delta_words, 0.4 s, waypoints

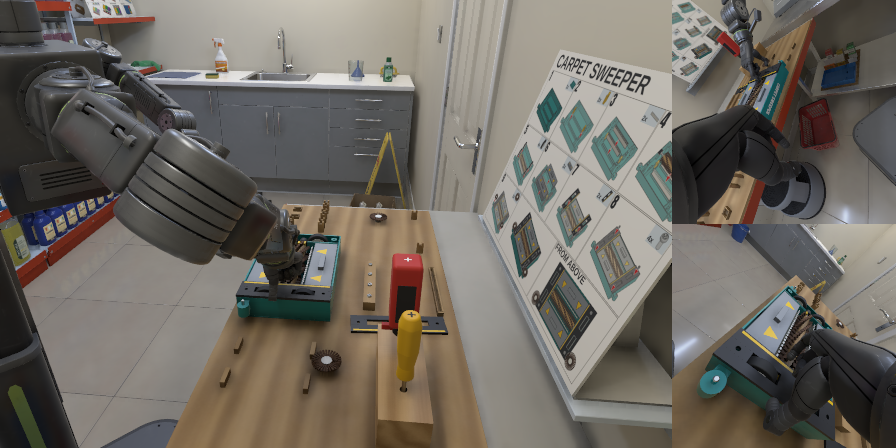R -107 486 699, -2 100 1, 10 -1 99, 36, tips 12 6 94, 12 74 96, 5 36 62, -8 34 54, -18 33 48. L -338 435 999, -1 100 0, -65 0 76, 12, tips 13 -22 104, 13 -57 105, 5 -37 63, -8 -34 55, -18 -33 50. Base. Camera 548, 1 44 90, 100 -1 0

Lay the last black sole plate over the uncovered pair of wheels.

R right 17 up 68 away 28 tipaway 0 close 1t500500500i500499499m500500500r500500501l501500501 L right 0 tipaway 0 close 1t500500500i500500500m500500500r500500500l500500500 B500500500
